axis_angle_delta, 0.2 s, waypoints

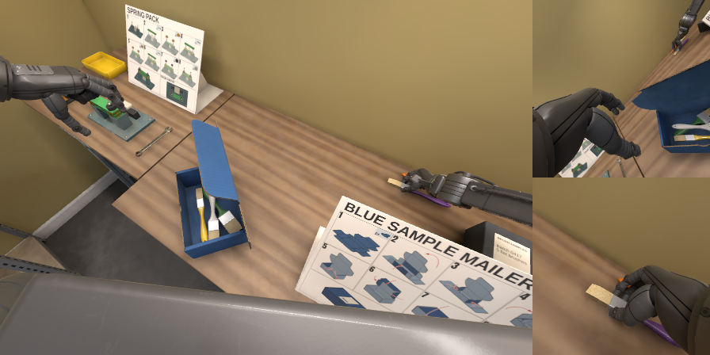R 525 -410 13, 11 22 -97, 90 -43 0, 15, tips 12 23 104, 22 51 105, 3 51 104, -9 34 49, -18 33 45. L 393 336 354, 13 -12 -98, -76 63 -18, 60, tips 12 -3 105, 20 -75 106, 5 -76 106, -8 -34 55, -18 -33 50. Base. Head 6 57. Camera 121 9 627, 54 5 -84, 10 -99 0

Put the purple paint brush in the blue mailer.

right position: -0.1 -0.2 -0.3; rotation: 0.29 0.88 -0.38 0.2; gripper: 0.0; thumb: 0.4 3.5 -1.7; index: -0.5 -1.7 -0.8; middle: 0.1 -1.5 -0.6; ring: 0.0 0.1 -0.2; little: 0.0 0.1 -0.1
left position: 0.0 -0.1 0.0; rotation: 0.97 0.24 -0.06 0.1; gripper: 6.0; thumb: 0.0 -0.1 0.0; index: 0.0 0.0 0.0; middle: 0.0 0.0 0.0; ring: 0.0 0.0 0.0; little: 0.0 0.0 -0.1
base: 0.0 0.0 0.0
